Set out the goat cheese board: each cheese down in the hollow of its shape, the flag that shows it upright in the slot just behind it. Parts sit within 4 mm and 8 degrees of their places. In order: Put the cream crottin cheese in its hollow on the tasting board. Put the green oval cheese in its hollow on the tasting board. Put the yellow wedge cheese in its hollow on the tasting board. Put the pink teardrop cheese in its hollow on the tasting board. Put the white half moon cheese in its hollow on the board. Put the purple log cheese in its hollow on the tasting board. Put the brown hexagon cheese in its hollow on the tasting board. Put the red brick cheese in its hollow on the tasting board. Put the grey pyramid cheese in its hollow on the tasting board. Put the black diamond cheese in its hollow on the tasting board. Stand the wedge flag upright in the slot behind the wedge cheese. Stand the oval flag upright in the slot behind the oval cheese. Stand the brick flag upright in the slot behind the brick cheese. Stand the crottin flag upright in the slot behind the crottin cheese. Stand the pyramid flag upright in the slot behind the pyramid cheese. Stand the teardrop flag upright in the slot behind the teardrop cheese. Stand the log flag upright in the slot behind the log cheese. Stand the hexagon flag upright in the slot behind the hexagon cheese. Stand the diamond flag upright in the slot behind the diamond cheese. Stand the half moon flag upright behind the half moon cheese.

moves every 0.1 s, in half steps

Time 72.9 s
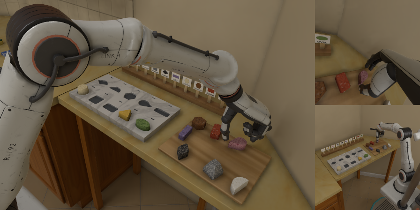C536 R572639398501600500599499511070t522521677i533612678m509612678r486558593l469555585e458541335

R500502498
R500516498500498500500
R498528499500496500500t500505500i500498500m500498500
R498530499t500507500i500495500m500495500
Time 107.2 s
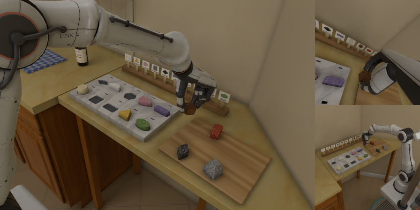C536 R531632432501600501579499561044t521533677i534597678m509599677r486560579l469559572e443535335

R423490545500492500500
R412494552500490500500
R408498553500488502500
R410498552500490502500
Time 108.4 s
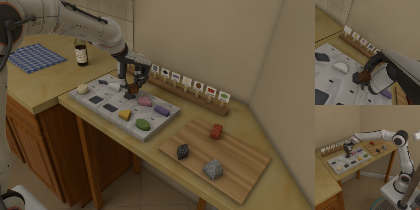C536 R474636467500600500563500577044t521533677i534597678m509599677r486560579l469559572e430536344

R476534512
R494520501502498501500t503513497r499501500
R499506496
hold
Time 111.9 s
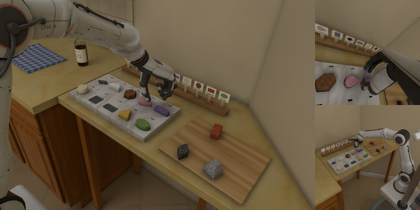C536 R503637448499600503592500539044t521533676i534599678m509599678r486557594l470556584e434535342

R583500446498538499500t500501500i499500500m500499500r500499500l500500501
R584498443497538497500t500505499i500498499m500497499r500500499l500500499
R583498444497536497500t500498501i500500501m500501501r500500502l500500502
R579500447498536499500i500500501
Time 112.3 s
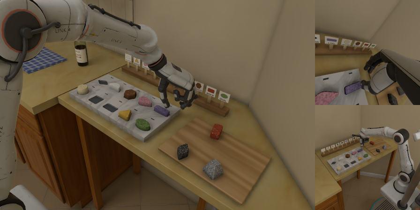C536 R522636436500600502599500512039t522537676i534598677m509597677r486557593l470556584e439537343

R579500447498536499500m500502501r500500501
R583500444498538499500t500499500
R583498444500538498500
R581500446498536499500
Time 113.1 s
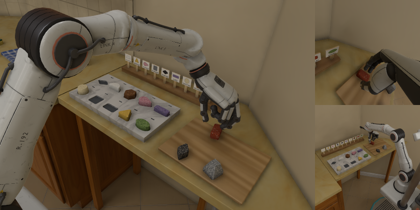C536 R555638415500600502592501460043t521534677i533599678m509599678r486557594l469556585e456546349

R515506488
R503500495498502499500
R498498499
hold
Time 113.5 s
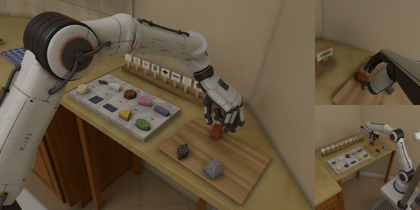C536 R557639413500600501590500456043t521534677i533599678m509599678r486557594l469556585e457547350

hold
hold
R498498500
hold
hold
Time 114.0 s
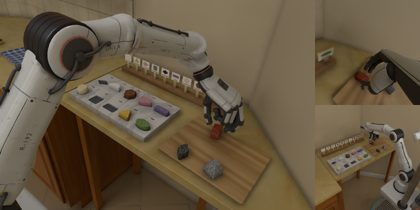C536 R557639413500600500590500456043t521534677i533599678m509599678r486557594l469556585e457547350

R498500499
R498514499
R500528498t500504500i500496500m500497500
R500532498t500506500i500493500m500495500
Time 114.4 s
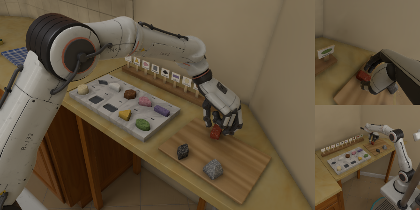C536 R557643413500600500590500456040t521536677i533597679m509597678r486557594l469556585e458548351

R500522498m500495500
R498510499t500505500i500493500m500494500
Rt500505500i500493500m500495500
Rt500501500i500498500m500494500
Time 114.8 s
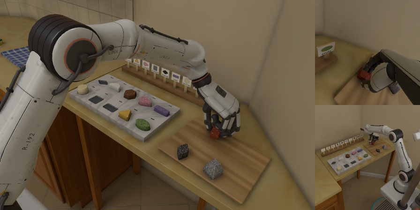C536 R557645413501600500590500456029t521540677i534590679m509591679r486557594l469556585e458549351

Rt500503499i500497499m500499499l501500499
Rt501508498i500496498m500498498r500500497l501500497
Rt501513497i499494498m500497498r500500496l501501496
R500498498m500496498r500500496
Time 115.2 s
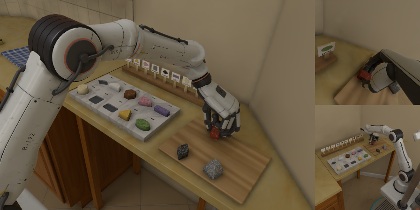C536 R557645413500600500590500456028t521541677i534589678m509591678r486557591l470556582e458549351

Rt501512497i499493498m500495498r500500496l501501496
R500494498r500500496
R500482498r500501496l501501497
R496468499r500501496l500501497
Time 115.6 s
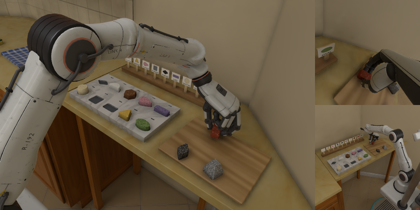C536 R557643413500600500590500456027t521541677i534589678m509591678r486558586l470557578e458548351

R479454505500492500500
R463450509500484500500r500501496l500501497
R471464507500488500500
Rt502512497r500501496l500501497
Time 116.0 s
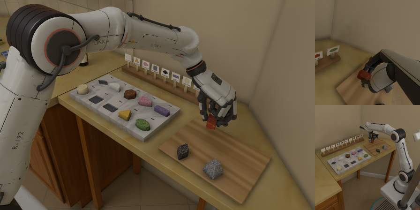C536 R552635415501600500593500463027t521541677i534589678m509591678r486558582l470559575e453544347

R500500498
Rr499502498l500501498
hold
hold
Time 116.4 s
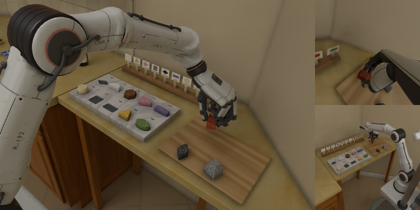C536 R552635415500600500593500463027t522541677i534589678m509591678r486560580l469560572e453544347

R488488503500494500500
R471478507500486500500
R444480514500478500500
R421488522502472500500
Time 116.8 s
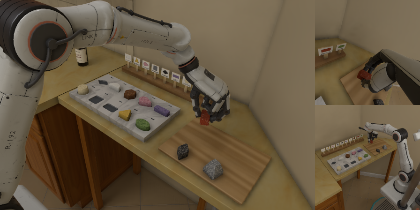C536 R543632418500600500597500476027t522541677i534589678m509591678r486560580l469560572e448540344

R409494525500468500500
R406496526500466500500
R404498527500466502500
R404498527500466502500
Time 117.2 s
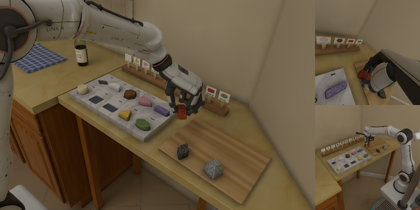C536 R522632424501600500600499502027t522541677i534589678m509591678r486560580l469560572e437534337

R406498526500466502500
R404498527500466502500
R404498527500464502500
R404498529500464502500
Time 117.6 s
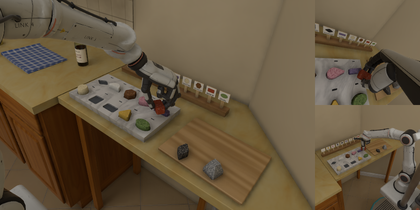C536 R501632431502600500596498528027t522541677i534589678m509591678r486560580l469560572e429531330

R404498529501466504500
R406498528501466504500
R404498527501466504500
R404498527500466502500
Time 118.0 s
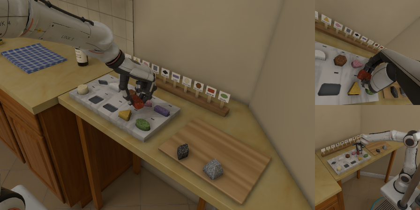C536 R480632437501600500585499552027t522541677i534589678m509591678r486560580l469560572e424529325

R404498529502464501500
R408504528501466504500
R413516524501468504500
R423528522501468504500
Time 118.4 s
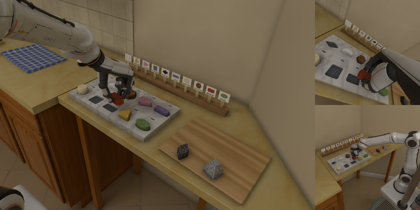C536 R460634443501600500569499572027t522541677i534589678m509591678r486560580l469560572e422529323

R448534513501476504500
R477534506500484502500
R496520501
hold
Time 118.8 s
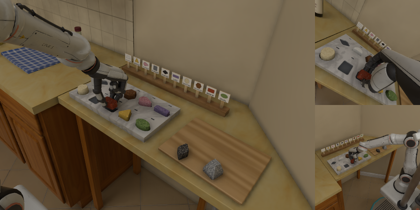C536 R455640445501600500562499579027t522541677i534589678m509591678r486560580l469560572e422529325

R501498498
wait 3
R501498498
hold
R501498498
hold
R501498498
hold
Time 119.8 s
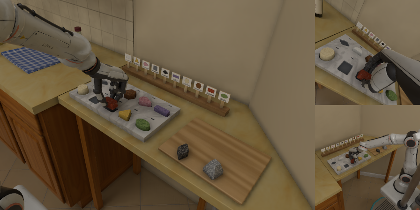C536 R455640445500600501562499579027t522541677i534589678m509591678r486560580l469560572e422529325

R501502498500502502500
R502510500502506501500
R502516500502506501500t501506499i499496499m500498500
R500516498500504500500t500499500i500499500m500499500
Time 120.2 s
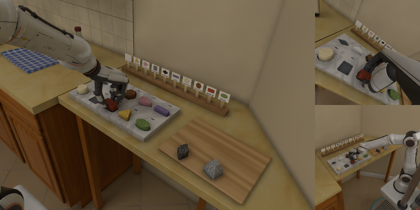C536 R455643445499600502565499576028t522541677i534590678m509591678r486560580l469560572e422530326

R501512498i500501500m500501500
Rt500499500i500502500m500502500
R501500498t500499500i500503500m500503500
Rt500498500i500503500m500503500
Rt500494500i500507500m500505500r500500504l501497503
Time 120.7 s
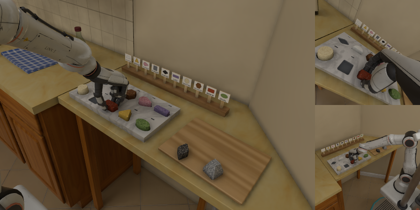C536 R455644445500600501565499576033t521539677i534593678m509594678r486560580l469560572e422530327

Rt500496500r500498505l500498504
Rr500496506l501497508
Rr500498508l500499505
R501484498
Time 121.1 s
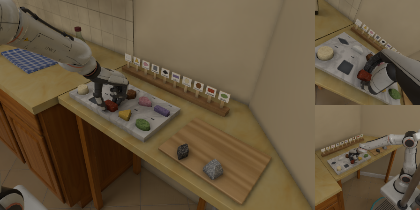C536 R455644445500600501565499576042t521535677i534598678m509598678r486557587l469556579e422530327

R501466498r500501505l501500502
R518452483500502500500r500500503l501500502
R544448462500504500500r500500503l501500502
R566458444500506502500t500496500i500504500m500505500l500500503
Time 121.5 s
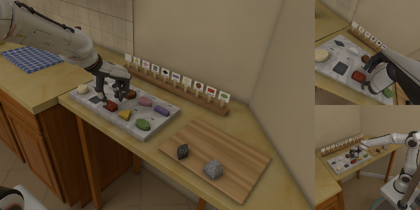C536 R460635442500600501566499575042t521535677i534599678m509598678r486557593l470556582e422529321

R576476435500508500500
R581490431500508500500
R583498431498508500500l501499501
R583500431498508499500
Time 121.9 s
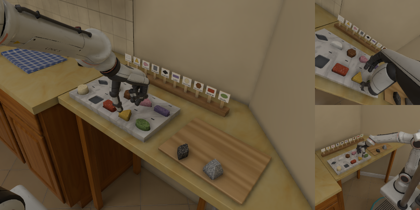C536 R477632427499600502570500571051t521531677i534602679m509603678r486557594l469556584e420528312

R581500431498508499500
R581498430500508498500
R583498429500508498500
R585498430498506499500
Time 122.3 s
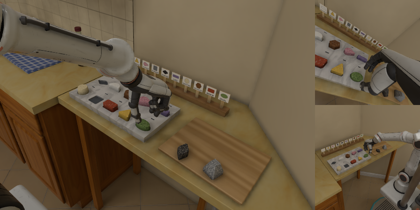C536 R495632412499600502574499567051t521531677i534602679m509603678r486557594l470555585e418528309

R584500433498506499500
R583500431500508498500
R581500431500508498500
R583500429497508497500
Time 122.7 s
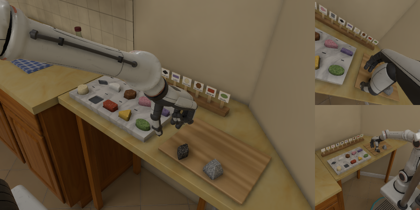C536 R514632397499600502577499563051t521531677i534602679m509603678r486557594l470555585e420528310

R583500429497508497500
R581500431498508499500
R581500431500508498500
R580500432500508498500
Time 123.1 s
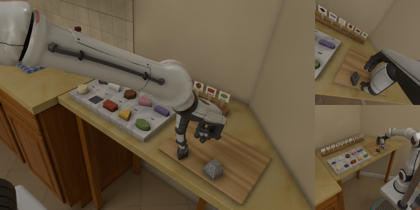C536 R532632382499600502581499559051t521531677i534602679m509603678r486557594l470555585e425528313

R578500434498506499500
R563506449498506499500
R540512465
R520510482
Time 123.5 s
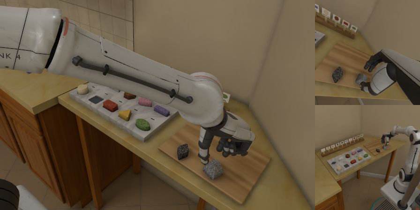C536 R546634370499600501583500556051t521531677i534602679m509603678r486557594l470555585e433529314

hold
hold
hold
R498498499
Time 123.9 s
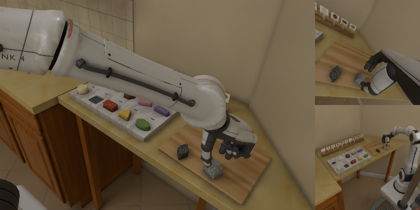C536 R547634370500600501583500555051t521531677i534602679m509603678r486557594l470555585e433529314

hold
R498504499
R498522500
R500538500500500498500
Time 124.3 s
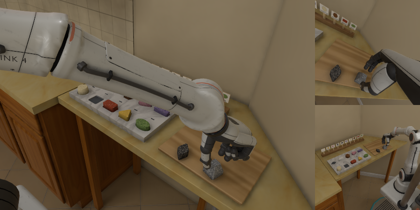C536 R547638370500600501583500555051t521531677i534602679m509603678r486557594l470555585e434529315

R500542500
R498538499t500505500i500494500m500496500
R498526499t500506500i500493500m500495500
R500514498i500493500m500495500
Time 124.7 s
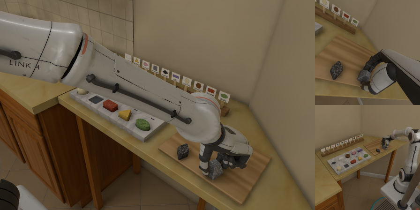C536 R547645370501600500583499555041t521535677i534597679m509599678r486557594l470555585e437530316

Rt500505500i500493500m500495500
Rt500499500i500498500m500495500
Rm500494500
Rt501505499i499495499m500498499
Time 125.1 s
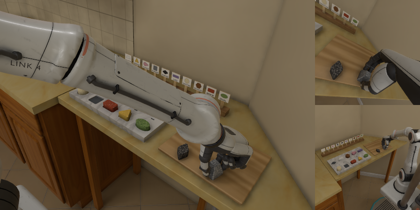C536 R547645370501600501583499555039t521534677i534595679m509594679r486557594l470555585e438530316

Rt501513497i499492498m499497498r500500496l500501497
Rt501520495i499490497m499495497l501500496
R498500500r500500496l501501496
Rt502518496m500494498r500500496l501501496
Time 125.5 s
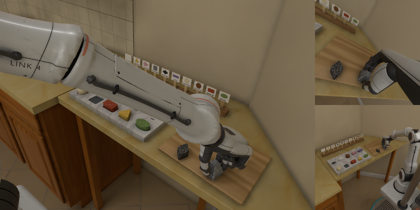C536 R547645370501600501583499555036t520537676i534594678m509595678r486557590l470556580e438530316

Rr500500496
Rr500501496l501501497
R498500500r500501496l500501497
hold
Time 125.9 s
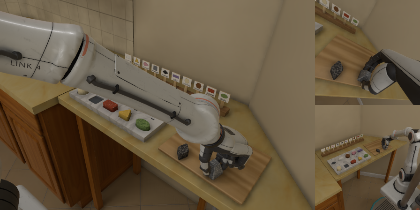C536 R547645370501600500583499555036t520537676i534594678m509595678r486558585l470558576e438530316

Rr500501496l500501497
hold
Ri498490498r499501497l500501497
hold
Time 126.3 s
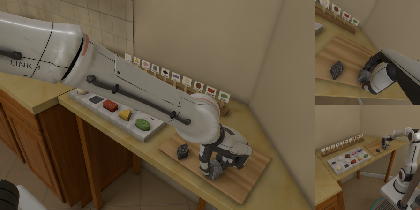C536 R547645370501600500583499555036t520537676i534594678m509595678r486559581l469559573e438530316

R498490499r499502498
R498474500
R483458513500498500500
R460448531500496500500
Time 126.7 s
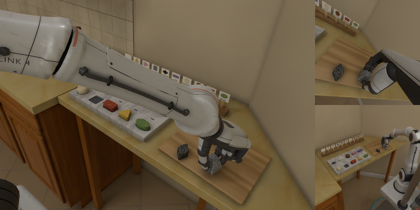C536 R544639372501600501583499556036t520537676i534594679m509595678r485560580l469559572e434529315

R464458528500496500500
R483480513
hold
hold
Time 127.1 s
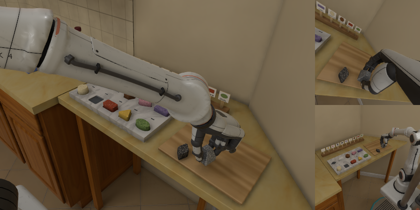C536 R540635375501600500582499557036t521537676i534594679m509595678r485560580l469559572e430529314

R489488507
R474480519500498500500
R452482537500496500500
R433488554500494500500
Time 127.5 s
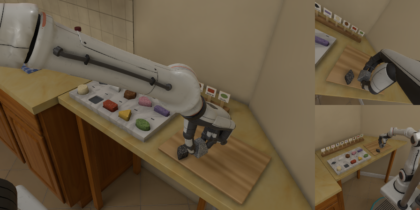C536 R533632381501600501581499559036t521537676i534594679m509595678r485560580l469559572e426528313

R421492564500492500500
R416496567500492502500
R416498567500494502500
R418500567500494502500
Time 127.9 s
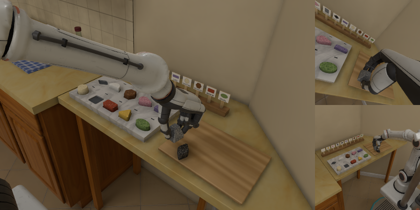C536 R515632396501600500578499563036t521537676i534594679m509595678r485560580l469559572e420528310

R416498567502494501500
R416498567502494501500
R418498565500492502500
R418500565500492502500
